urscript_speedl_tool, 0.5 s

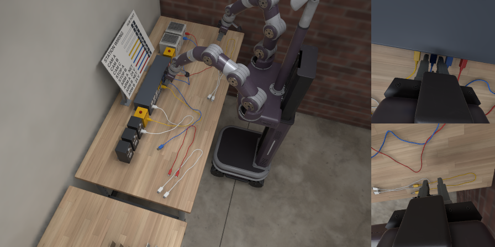R 221 1367 1497, -21 98 7, 29 0 96, 24. L -115 1492 1235, -35 93 11, 30 0 95, 24. Base. Camera 1551, 0 85 53, 100 0 0

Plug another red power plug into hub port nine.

speedl(in_tool([0.000, 0.000, 0.000, 0.00, 0.00, 0.00]), a=5) # right
rq_move(191) # right
speedl(in_tool([-0.018, -0.089, -0.084, 0.09, 0.00, -0.22]), a=5) # left
rq_move(191) # left
set_base([0.000, 0.000, 0.000])
